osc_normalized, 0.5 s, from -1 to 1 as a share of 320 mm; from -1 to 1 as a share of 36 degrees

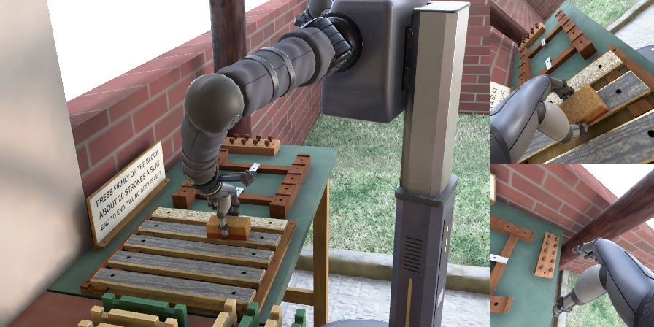R 406 -253 286, 0 0 -100, 100 0 0, 96, tips 15 -12 123, 21 106 124, 4 106 125, -13 107 122, -28 104 102. L 275 294 42, 0 0 -100, -28 96 0, 48, tips 19 -14 124, 23 -77 125, 5 -76 125, -10 -43 56, -22 -42 51. Base. Camera -423 1211 691, 52 -76 -39, -83 -55 -5

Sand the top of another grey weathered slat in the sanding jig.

[0.000, 0.000, 0.000, 0.000, 0.000, 0.000, -1.00, 0.000, 0.000, 0.000, 0.000, 0.000, 0.000, 0.000, 0.000, 0.000, 0.000, 0.000, 0.000, 0.000, 0.000, 0.000, 0.615, 0.178, -0.004, 0.000, 0.000, 0.000, 0.33, 0.000, 0.000, 0.000, 0.000, 0.000, 0.000, 0.000, 0.000, 0.000, 0.000, 0.000, 0.000, 0.000, 0.000, 0.000, 0.000, 0.000, 0.000]
